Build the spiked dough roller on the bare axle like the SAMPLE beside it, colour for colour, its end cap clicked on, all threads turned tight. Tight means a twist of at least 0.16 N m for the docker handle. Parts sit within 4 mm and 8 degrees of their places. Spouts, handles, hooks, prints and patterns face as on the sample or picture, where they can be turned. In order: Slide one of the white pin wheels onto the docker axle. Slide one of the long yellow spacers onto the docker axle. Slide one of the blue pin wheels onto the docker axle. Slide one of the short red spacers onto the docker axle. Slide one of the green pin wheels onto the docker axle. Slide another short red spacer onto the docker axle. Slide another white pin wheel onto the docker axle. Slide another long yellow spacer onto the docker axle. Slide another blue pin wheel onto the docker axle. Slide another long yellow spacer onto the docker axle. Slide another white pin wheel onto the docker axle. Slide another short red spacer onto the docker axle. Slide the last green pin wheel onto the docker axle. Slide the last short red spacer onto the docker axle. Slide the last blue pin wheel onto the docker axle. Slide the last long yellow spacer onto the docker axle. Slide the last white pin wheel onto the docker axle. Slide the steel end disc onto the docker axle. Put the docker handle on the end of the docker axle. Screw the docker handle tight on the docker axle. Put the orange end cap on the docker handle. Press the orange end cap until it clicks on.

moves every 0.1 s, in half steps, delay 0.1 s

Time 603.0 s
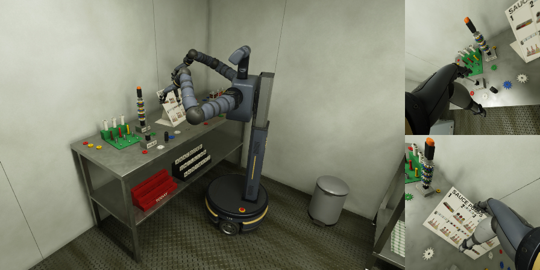C528 R459619707500600500406500533096t515488623i521606624m504606625r487607622l472604602e528597761 L453631613500600500594500467096t515512623i521394624m504394625r487393622l472396602e493622535

hold
R512506511500502500500
R529516530500504500500
R549524552500506500500
R563530568500510500500
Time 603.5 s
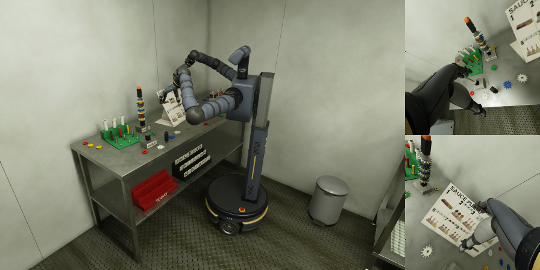C528 R463621711500600500406500535096t515488623i521606624m504606625r487607622l472604602e530598764 L453631612500600500594500467096t515512623i521394624m504394625r487393622l472396602e493622535

R570532575500512500500
R571530578500514500500
R571526578500516498500
R569522577500518498500
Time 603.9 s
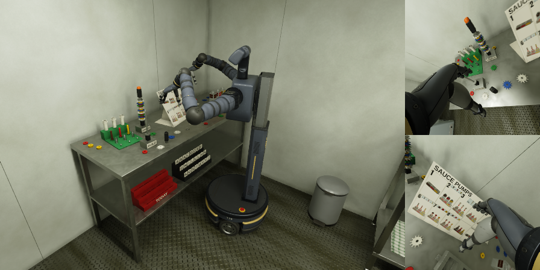C528 R479628728499600500410499544096t515488623i521606624m504606625r487607622l472604602e546604777 L453631613500600500594500467096t515512623i521394624m504394625r487393622l472396602e493622535

R569520577500518500500
R571516578500518498500
R573510578500518498500
R573504578500518500500
